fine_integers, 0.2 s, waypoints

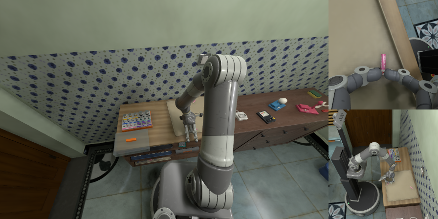R 467 -39 862, -17 -40 -90, -98 14 12, 3, tips 0 -15 158, 30 119 161, 0 12 160, -30 118 163. Base. Camera 16 162 1652, 62 4 -78, 7 -100 0
46680,-3853,86245,18092,-20344,2646,328,0,-1504,15782,3034,11939,16104,0,1154,15965,-3034,11776,16306,0,0,0

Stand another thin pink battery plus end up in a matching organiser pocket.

46689,-3848,86535,18194,-20266,2671,105,0,-1302,15680,3034,11348,16551,0,955,15962,-3034,11976,16206,47,1,7
